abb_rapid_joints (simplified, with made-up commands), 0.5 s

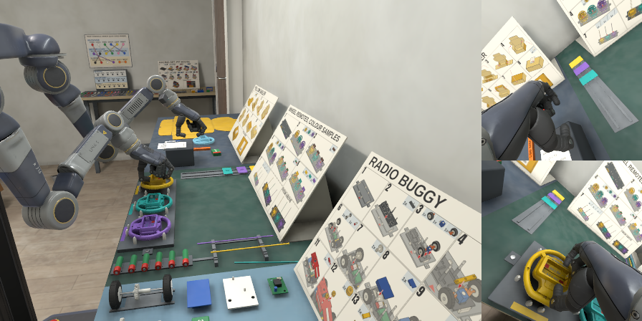R joints -46 23 -18 93 -26 -94 56, 382 119 42, 2 2 -100, 100 2 3, 23, tips 17 20 107, 17 71 107, 6 46 62, -10 43 55, -22 42 51. L joints 41 32 -22 103 23 -95 -9, 506 333 123, 0 0 -100, -100 1 0, 24, tips 16 -20 106, 16 -74 107, 6 -44 74, -10 -40 66, -22 -39 60. Torso joints 562. Base. Camera 492 -911 473, 15 93 -34, 99 -17 -2
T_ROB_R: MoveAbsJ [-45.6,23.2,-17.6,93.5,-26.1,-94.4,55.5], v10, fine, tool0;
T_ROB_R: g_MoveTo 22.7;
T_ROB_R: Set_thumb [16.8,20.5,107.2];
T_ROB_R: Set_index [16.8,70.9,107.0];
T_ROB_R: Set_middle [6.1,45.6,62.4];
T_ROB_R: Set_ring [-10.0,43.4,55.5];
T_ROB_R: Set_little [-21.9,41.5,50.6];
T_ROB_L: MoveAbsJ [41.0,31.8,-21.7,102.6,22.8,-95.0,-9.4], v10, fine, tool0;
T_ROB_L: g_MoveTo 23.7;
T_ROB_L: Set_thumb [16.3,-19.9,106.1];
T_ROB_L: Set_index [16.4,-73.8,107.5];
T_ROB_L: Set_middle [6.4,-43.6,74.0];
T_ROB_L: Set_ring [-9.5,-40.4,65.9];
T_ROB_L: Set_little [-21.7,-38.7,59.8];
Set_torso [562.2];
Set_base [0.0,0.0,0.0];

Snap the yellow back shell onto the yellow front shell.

T_ROB_R: MoveAbsJ [-45.6,21.5,-18.0,93.7,-27.4,-92.2,57.4], v20, fine, tool0;
T_ROB_R: g_MoveTo 8.1;
T_ROB_R: Set_thumb [17.3,30.8,104.1];
T_ROB_R: Set_index [17.8,61.6,104.0];
T_ROB_R: Set_middle [6.2,45.6,62.3];
T_ROB_R: Set_ring [-10.3,42.8,55.6];
T_ROB_R: Set_little [-21.2,41.5,51.4];
T_ROB_L: MoveAbsJ [41.0,31.7,-21.7,102.6,22.8,-95.0,-9.4], v10, fine, tool0;
T_ROB_L: Set_thumb [16.2,-19.9,106.2];
T_ROB_L: Set_index [16.3,-73.8,107.4];
T_ROB_L: Set_middle [6.4,-43.6,74.1];
T_ROB_L: Set_ring [-9.5,-40.5,65.4];
T_ROB_L: Set_little [-21.6,-38.7,59.7];
Set_base [0.1,-0.2,0.0];
